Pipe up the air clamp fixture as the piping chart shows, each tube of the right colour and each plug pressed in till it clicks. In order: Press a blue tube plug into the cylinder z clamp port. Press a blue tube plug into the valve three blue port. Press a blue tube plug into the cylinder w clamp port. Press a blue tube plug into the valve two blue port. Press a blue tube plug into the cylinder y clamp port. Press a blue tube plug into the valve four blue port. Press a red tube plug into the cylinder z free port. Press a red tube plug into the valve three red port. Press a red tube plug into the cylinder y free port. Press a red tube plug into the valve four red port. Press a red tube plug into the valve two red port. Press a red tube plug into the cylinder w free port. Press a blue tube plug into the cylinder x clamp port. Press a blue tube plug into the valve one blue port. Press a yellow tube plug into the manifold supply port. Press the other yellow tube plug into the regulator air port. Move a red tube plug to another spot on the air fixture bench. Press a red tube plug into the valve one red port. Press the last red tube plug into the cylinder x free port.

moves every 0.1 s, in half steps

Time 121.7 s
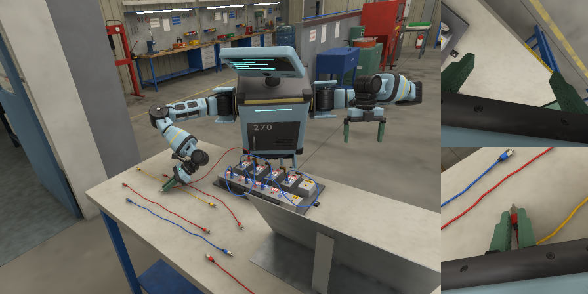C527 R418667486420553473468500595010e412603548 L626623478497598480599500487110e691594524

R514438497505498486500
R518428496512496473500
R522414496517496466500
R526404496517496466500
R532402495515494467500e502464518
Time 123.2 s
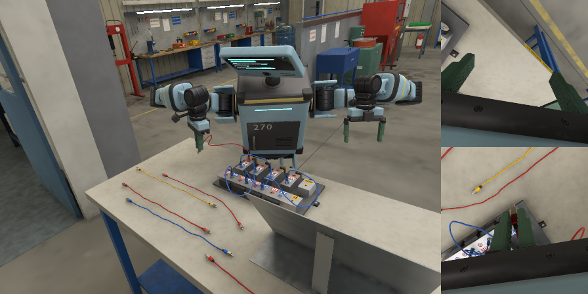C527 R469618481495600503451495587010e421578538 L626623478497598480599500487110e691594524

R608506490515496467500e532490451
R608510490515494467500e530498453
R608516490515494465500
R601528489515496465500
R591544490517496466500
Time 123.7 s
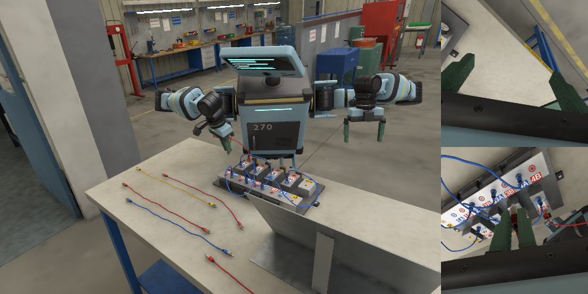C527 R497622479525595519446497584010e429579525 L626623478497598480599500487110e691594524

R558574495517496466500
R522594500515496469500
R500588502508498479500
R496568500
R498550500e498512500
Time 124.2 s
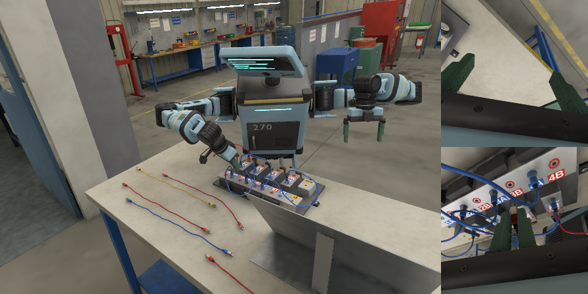C527 R502642479541586529443500582010e428593521 L626623478497598480599500487110e691594524

R500540502e500512498
R500532500e500510498
R498526500
hold
R500504502
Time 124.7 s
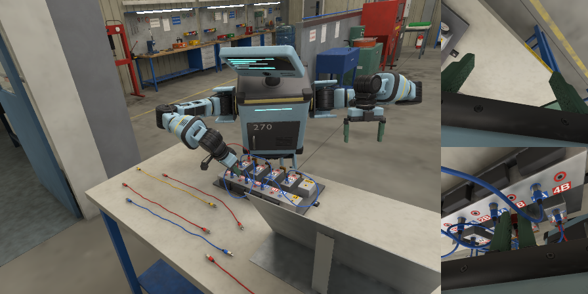C527 R502649479541587528443500582010e428595521 L626623478497598480599500487110e691594524

hold
R500500500
hold
hold
hold
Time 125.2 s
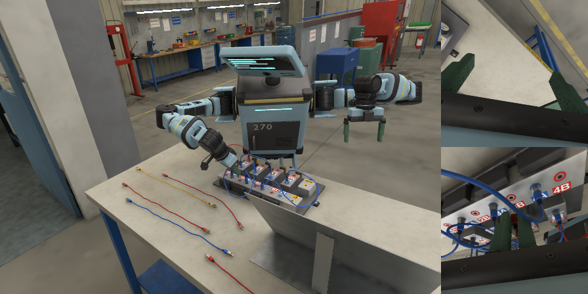C527 R502649479541587528443500582010e428595521 L626623478497598480599500487110e691594524

R504508500502500498500
R508518499504500496500
R506520499
R502516500
R500516500
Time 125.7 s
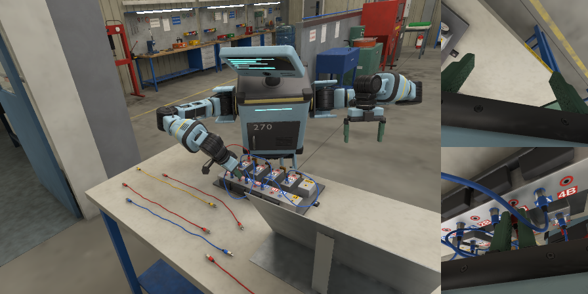C527 R504653479543585530443500582010e429597520 L626623478497598480599500487110e691594524

R500518502
R500520500
R500524500
R500528500
R500530500
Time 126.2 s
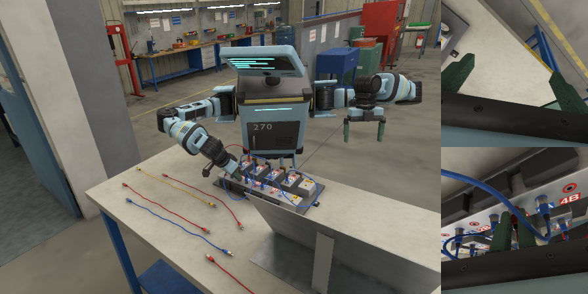C527 R504655479544585530443500582010e429599519 L626623478497598480599500487110e691594524

hold
hold
hold
R498510500500500502500
R498498498500500500500
R500496498
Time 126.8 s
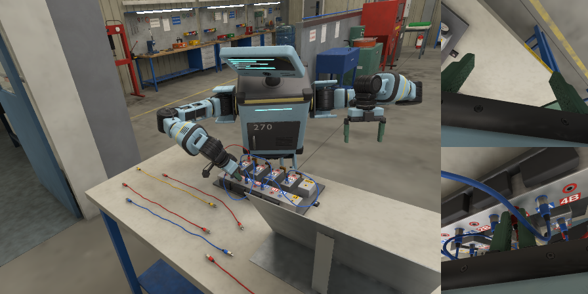C527 R504655479544584531443500582010e429599520 L626623478497598480599500487110e691594524

hold
hold
hold
R498498498500500500512
hold
hold
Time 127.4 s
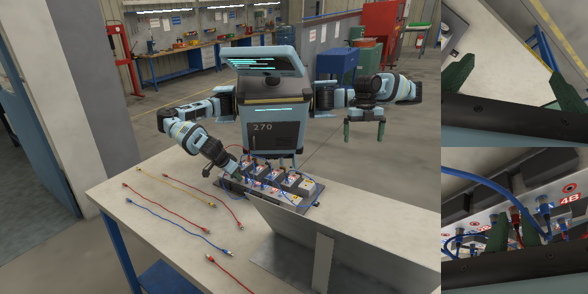C527 R503655479544585530443500582022e429599519 L626623478497598480599500487110e691594524

R500502500
hold
hold
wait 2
R494488497
R485474491
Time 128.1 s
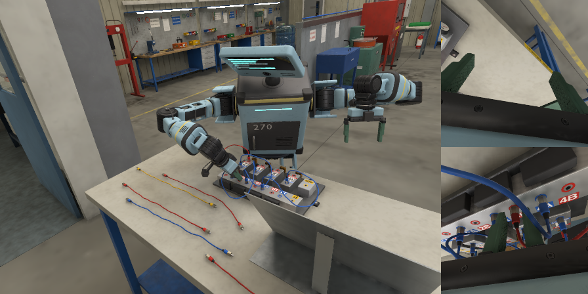C527 R503653478544585531443500582022e429599520 L626623478497598480599500487110e691594524

R479460486
R476454484
R472444480
R468438477
R466436475
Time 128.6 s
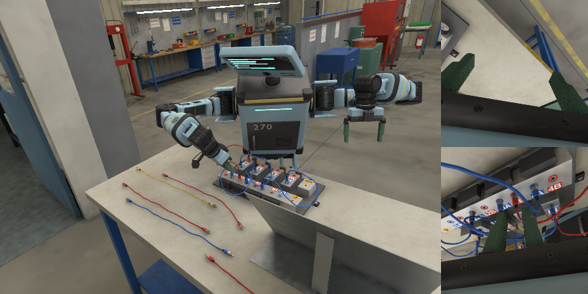C527 R495639473544585530443500582022e428594521 L626623478497598480599500487110e691594524

R466434475498498500500
R468432477488490501500e504466502
R470426475478484504534e505458508
R478422476472480504500
R486422479470478505500
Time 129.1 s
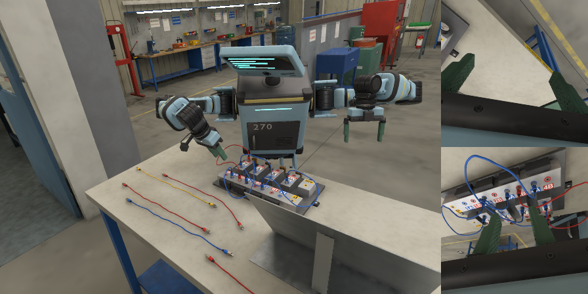C527 R488619466539590521433512573048e430585522 L626623478497598480599500487110e691594524

R494420480470478505500
R498416480470478505500
R502416480470478503500
R506420475472480502500
R509426465472480504500
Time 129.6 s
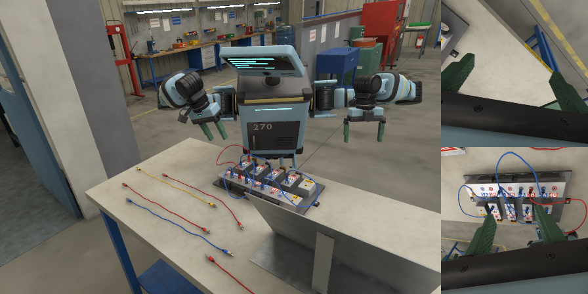C527 R488597460534594503420527553056e433576521 L626623478497598480599500487110e691594524

R512434453470478505500
R517448440470478505500
R520464430470480503500
R523482422470480503500
R523498420470480505500
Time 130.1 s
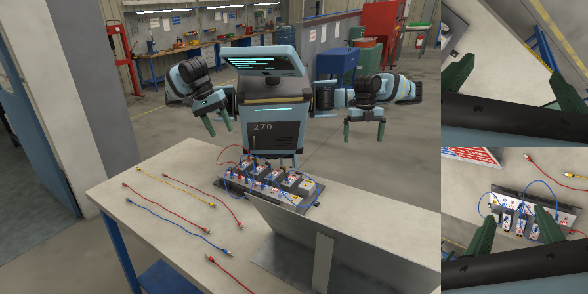C527 R493586443532593483411536526056e444570515 L626623478497598480599500487110e691594524

R521516422470480505500e530504475
R520532428470478503500
R515550442470478503500
R512566457470480503500
R506578475470480503500
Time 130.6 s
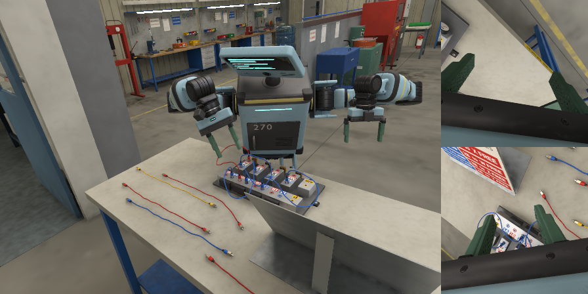C527 R498598427535587465407537498056e447576510 L626623478497598480599500487110e691594524

R503582488470480503500
R502582498470478503500
R502582500470478505500
R500584502470480505500
R500582502470480503500
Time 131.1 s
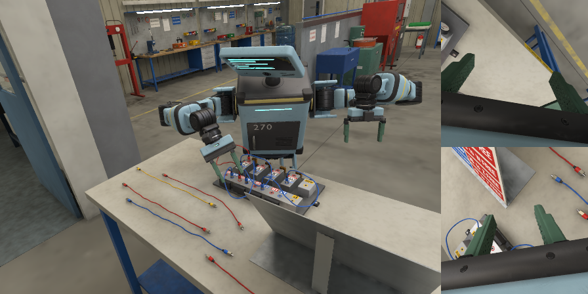C527 R498621426540576450409529470056e434591515 L626623478497598480599500487110e691594524

R500580502470478503500e466550527
R502580502472478502500e474548522
R502582502472478502500e478550522
R502584504472478504500
R500580502470478505500
